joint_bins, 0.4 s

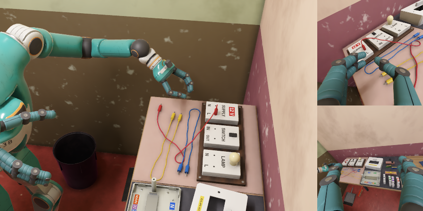R joints 71 72 1 124 79 -75 131, 499 -187 452, 78 53 -34, 50 -85 -18, 126, tips 0 -75 146, 12 74 147, -12 74 147. L joints 16 57 16 110 54 -53 77, 565 448 118, 85 -11 -51, -29 -91 -30, 18, tips 0 18 145, 12 -17 147, -12 -17 146. Torso joints 446. Base. Camera 905 -522 998, -31 66 -68, 91 42 0

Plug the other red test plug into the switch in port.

128 128 128 128 128 128 128 255 128 128 128 128 128 128 128 128 128 131 162 121 119 176 95 92 36 128 128 128 128 128 128 128 128 128 128 128 128 128
